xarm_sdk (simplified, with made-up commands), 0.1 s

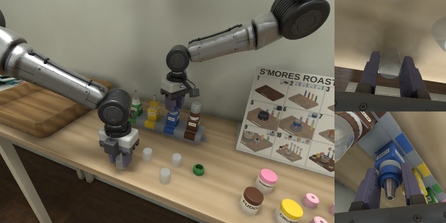R 202 -54 112, 0 0 -100, -87 50 0, 33. L -30 32 31, 0 0 -100, 0 -100 0, 32. Base. Camera -349 -199 422, 82 25 -51, 33 -94 6
right.set_servo_cartesian([201.8, -54.2, 112.3, 179.9, -0.2, -120.0])
right.set_gripper_position(300)
left.set_servo_cartesian([-29.6, 31.5, 31.4, -179.9, 0.1, 0.0])
left.set_gripper_position(286)
base.move(0.0, 0.0, 0.0)

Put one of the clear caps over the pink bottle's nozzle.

right.set_servo_cartesian([201.9, -54.4, 112.4, 179.9, -0.2, -137.0])
right.set_gripper_position(268)
left.set_servo_cartesian([-25.6, 34.5, 44.4, -179.9, 0.1, -0.1])
left.set_gripper_position(262)
base.move(0.0, -0.1, 0.0)
